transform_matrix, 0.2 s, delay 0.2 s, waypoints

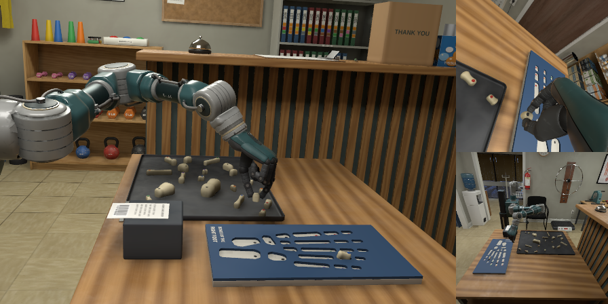R 115 -594 86, -10 3 -100, -28 -96 0, 2, tips 15 35 124, 16 60 125, 7 44 66, -10 41 59, -22 40 53. Base. Camera -770 -388 413, 96 -15 -26, -14 -99 6
matrix: 0.956 -0.276 -0.095 0.115 -0.275 -0.961 0.030 -0.594 -0.100 -0.003 -0.995 0.086; gripper: 0.002; thumb: 0.015 0.035 0.124; index: 0.016 0.060 0.125; middle: 0.007 0.044 0.066; ring: -0.010 0.041 0.059; little: -0.022 0.040 0.053
base: 0.000 0.000 0.000

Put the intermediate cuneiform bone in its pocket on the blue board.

matrix: 0.342 -0.938 -0.053 0.036 -0.925 -0.346 0.154 -0.629 -0.163 -0.004 -0.987 0.086; gripper: 0.000; thumb: 0.015 0.039 0.123; index: 0.016 0.056 0.124; little: -0.021 0.040 0.053
base: 0.000 0.000 0.001
